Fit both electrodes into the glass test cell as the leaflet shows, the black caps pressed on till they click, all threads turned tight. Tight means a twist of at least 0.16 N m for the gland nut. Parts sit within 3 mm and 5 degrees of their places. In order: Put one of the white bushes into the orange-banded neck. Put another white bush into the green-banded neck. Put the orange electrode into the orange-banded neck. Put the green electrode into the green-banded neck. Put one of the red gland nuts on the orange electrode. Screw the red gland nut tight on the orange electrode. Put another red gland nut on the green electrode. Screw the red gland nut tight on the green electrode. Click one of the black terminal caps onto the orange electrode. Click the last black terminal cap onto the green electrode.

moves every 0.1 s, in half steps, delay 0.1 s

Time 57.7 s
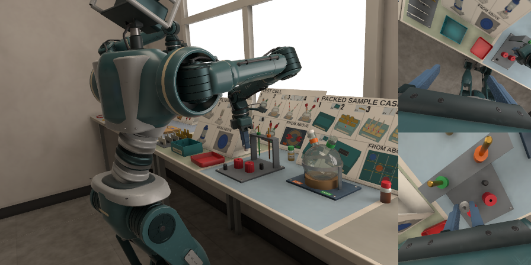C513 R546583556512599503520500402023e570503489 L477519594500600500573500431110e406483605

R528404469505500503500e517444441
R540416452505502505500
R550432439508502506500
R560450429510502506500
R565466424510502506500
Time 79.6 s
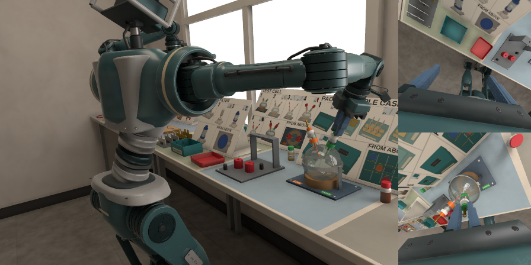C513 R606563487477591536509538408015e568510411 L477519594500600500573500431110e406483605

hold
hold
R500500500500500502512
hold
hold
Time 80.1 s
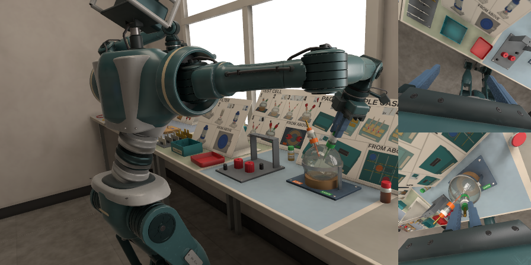C513 R606563487477590536509539408027e569510411 L477519594500600500573500431110e406483605

hold
hold
hold
R503486493
R508468488
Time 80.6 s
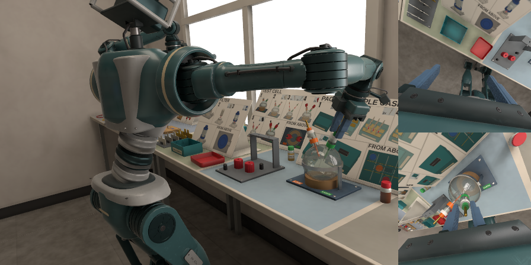C513 R606562487476590536509539408027e569510411 L477519594500600500573500431110e406483605

R514440478500498498500
R511424477500496498524
R487440499497486495500
R458470530494474491500
R436502553493466487500e511486520
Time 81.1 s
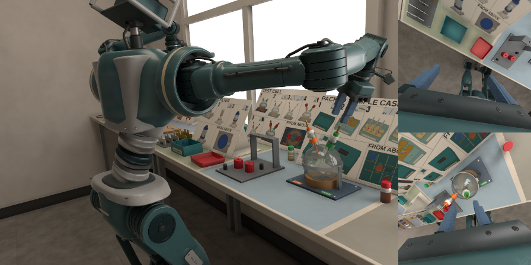C513 R604548486477592532520536409048e568507411 L477519594500600500573500431110e406483605

R430520561495464487500
R428528564495464487500
R429528565495466487500
R429528567495466487500
R429528565495466489500
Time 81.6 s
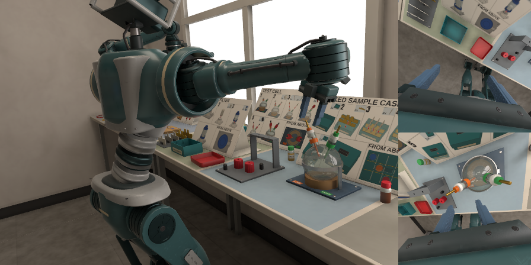C513 R584556504481597518554526420051e573505420 L477519594500600500573500431110e406483605

R428528564495466489500e523484565
R428528564493466487500e523482573
R429526565495466487500
R429528565495466489500
R431528565495466489500
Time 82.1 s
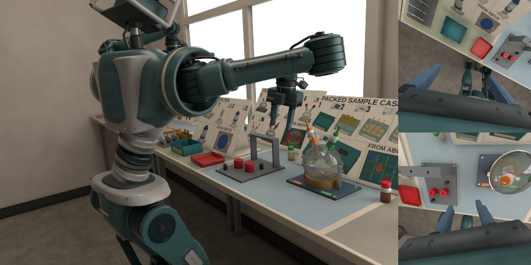C513 R567562519488599509576515437051e578502439 L477519594500600500573500431110e406483605

R431530565495466487500
R433538565495466489500
R436550560495468489500e496506601
R444568552496472491500e491516596
R456582541496478493500e490528580
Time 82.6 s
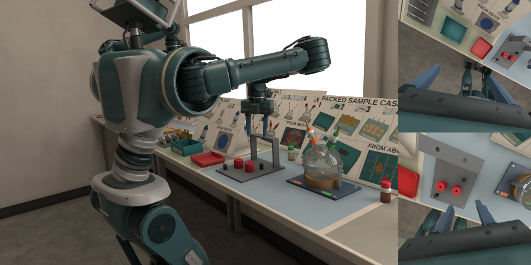C513 R550574535498600501592503461051e578504465 L477519594500600500573500431110e406483605

R471594525499486496500e491540558
R483594514500492498500e494546536
R491574506
R498548502
R500524500
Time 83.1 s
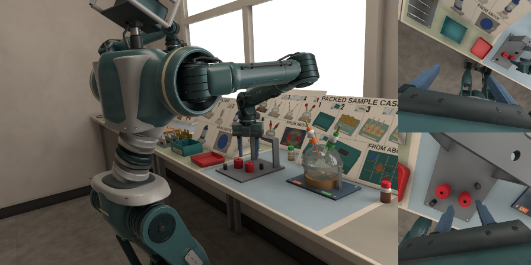C513 R546595539500600500595500468051e576513475 L477519594500600500573500431110e406483605

hold
hold
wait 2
R502508500
R502518500
R500532498
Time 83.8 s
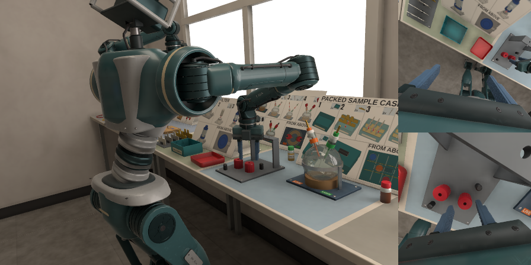C513 R546597538500600500595500468051e576515475 L477519594500600500573500431110e406483605

R498538498
R500534500
R500524500
R500512500
hold
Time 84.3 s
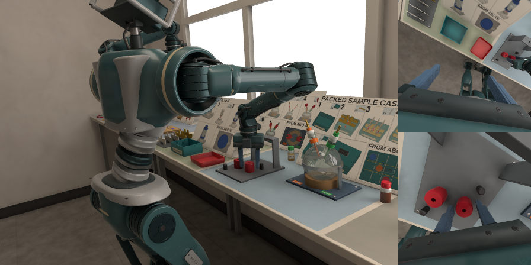C513 R546605538500600500595500468051e575519476 L477519594500600500573500431110e406483605

hold
R500500500500500498460
R500500500500500498460
R500500500500500500460
R500500500500500500463
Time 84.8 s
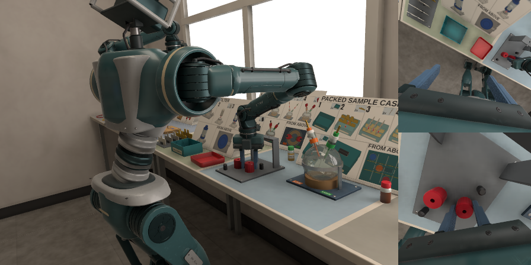C513 R546605538501600500595499468036e575519476 L477519594500600500573500431110e406483605

hold
hold
R500484500
R502464500
R506436499
R513414495498500498500
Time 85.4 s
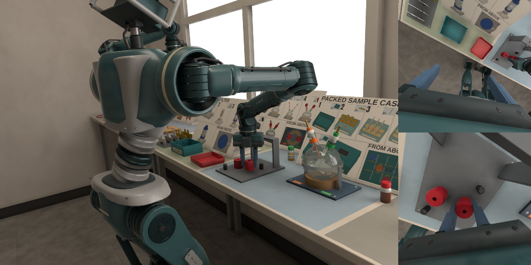C513 R546600538501600500595499468036e576515475 L477519594500600500573500431110e406483605

R526404488495502495500
R536406479490502494500
R551412472486504491500e502442473
R564416467483504489500e499446476
R572424463483506488500e498452474
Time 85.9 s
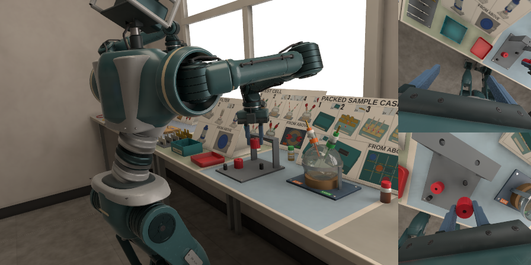C513 R557573532507599491594491466036e577501468 L477519594500600500573500431110e406483605

R573428461483506488500
R577428460480506486500
R575428458480504486500
R575426460481504488500
R575430460481504488500
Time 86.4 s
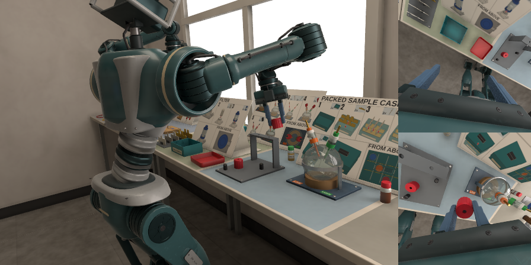C513 R576554522517595475590475465036e576492462 L477519594500600500573500431110e406483605

R573442459483506488500
R566460458485504487500
R544492467490502492500
R520516481
R506520492
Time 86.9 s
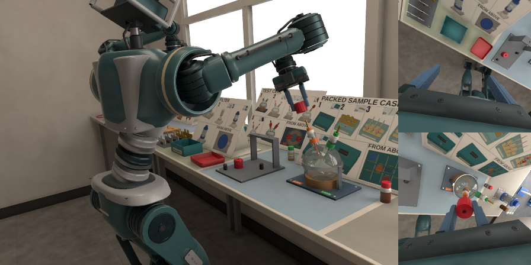C513 R589546514523591465587465465036e576489458 L477519594500600500573500431110e406483605

R502510498
hold
hold
hold
R500504500498496502500e498494500
R502508498499492504500
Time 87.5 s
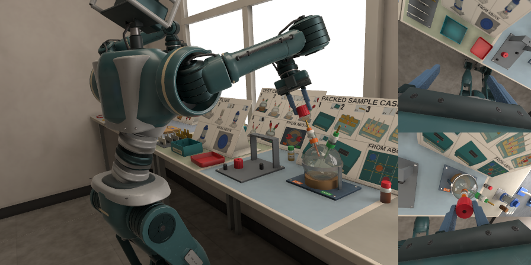C513 R590548513523591465587465465036e576490458 L477519594500600500573500431110e406483605

R503512495497488505500
R503516493497486505500
R503518493497484507500
R503518493497484507500
R505522493495486507500
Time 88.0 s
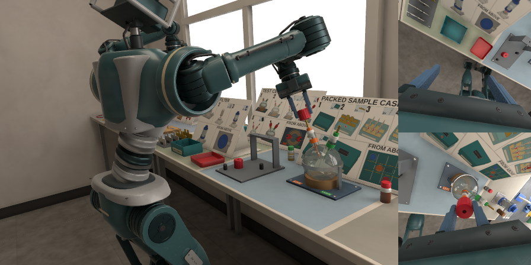C513 R591552512522591465592469477036e577491456 L477519594500600500573500431110e406483605

R506526490497488505500
R506528488498492502500
R506528488
R508530488
R508530488
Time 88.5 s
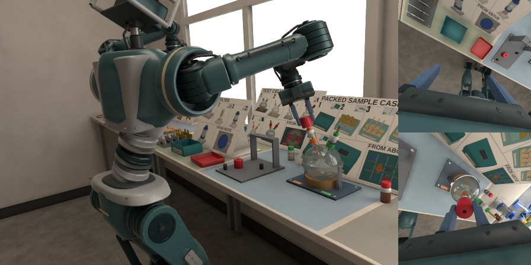C513 R592559509522591465594471484036e578495454 L477519594500600500573500431110e406483605

R506524490
R505516493
R503510497
R500506498498500498500
hold
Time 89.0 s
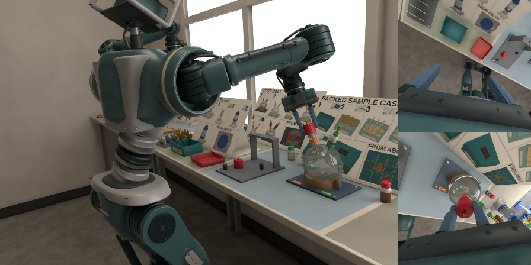C513 R594563507522591465594471484036e578496454 L477519594500600500573500431110e406483605

hold
R500506498509542484500
R500506498519582467500
R500506498524604460500e498496502
R500506498526606459500
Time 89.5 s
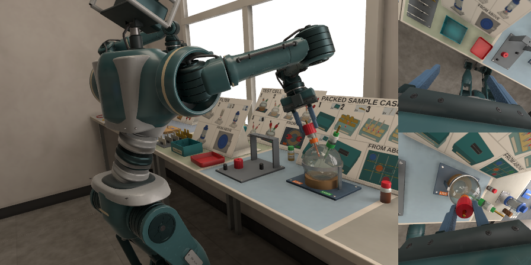C513 R594563507523591465577461449036e578496454 L477519594500600500573500431110e406483605

R500506498526606459500
R500506498526606459500
R500506498526606459500
R500506498526606461500
R502506498528606459500e500498498
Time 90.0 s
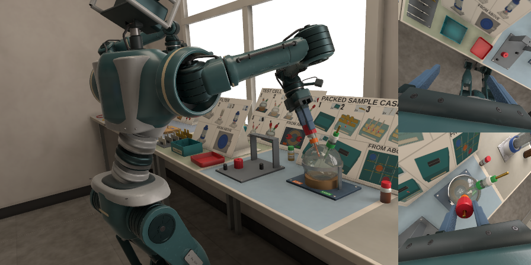C513 R594563507523590464478469408036e578497454 L477519594500600500573500431110e406483605

R502506498528606459500
R502506498528606459500
R499506496528606459500
R499506496528606459500
R499506496528608459500e500496498
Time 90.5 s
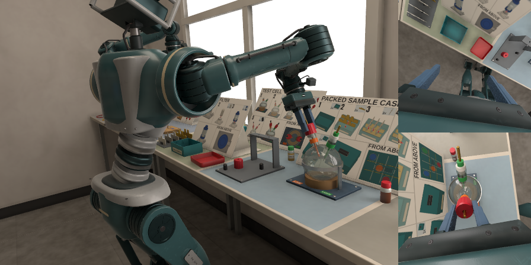C513 R594563508523590464411505455036e578497454 L477519594500600500573500431110e406483605

R499506496528606459500
R499506496528606459500
R499506496528606459500
R499506496526606459500
R499506496526606459500
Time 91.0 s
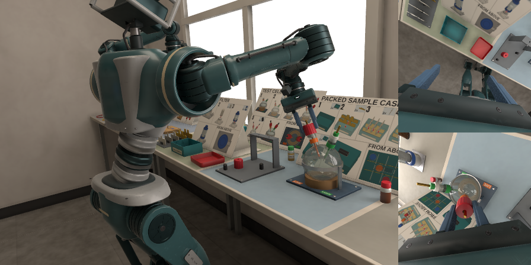C513 R594563508523591464421539548036e578496454 L477519594500600500573500431110e406483605

R499506496526606459500e500498498
R499506496526606459500
R499506496528606459500
R497506497528606459500
R497506497528606459500
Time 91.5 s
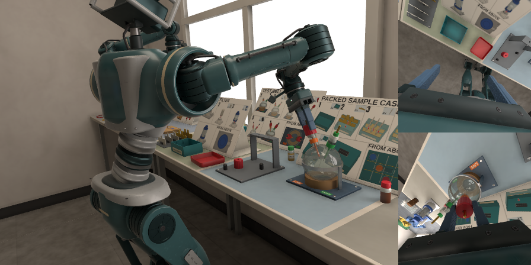C513 R594563507523590464519532593036e578496454 L477519594500600500573500431110e406483605

R497506497528606459500e500498498
R498506498528606459500
R498506498528606459500
R500506498526598461500
R500506498519564475500
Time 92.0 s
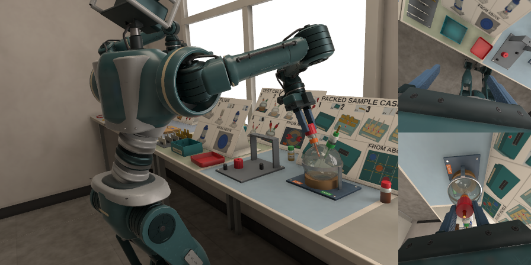C513 R594564507523590463591494541036e578496454 L477519594500600500573500431110e406483605

hold
hold
hold
R500506498502500500510
hold
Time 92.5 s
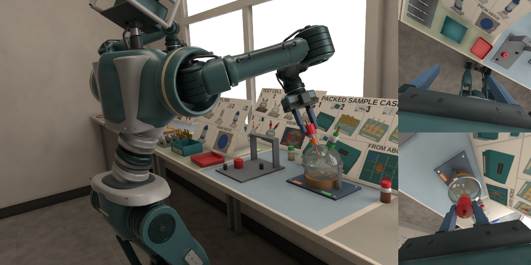C513 R594564507523590464595489531036e578497454 L477519594500600500573500431110e406483605

hold
hold
R498498502496478509500
R498498502485438524500
R500500500477408536500e498494502
